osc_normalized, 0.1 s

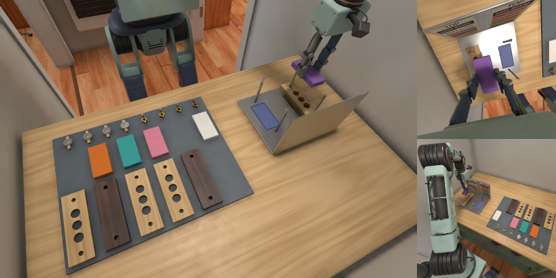R 520 327 183, 0 -1 -100, -1 -100 1, 44. Base. Camera 862 -169 605, -47 26 -84, 41 91 5

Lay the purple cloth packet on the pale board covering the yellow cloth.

[0.005, 0.057, -0.049, 0.000, 0.000, 0.000, 0.47, 0.000, 0.000, 0.000]
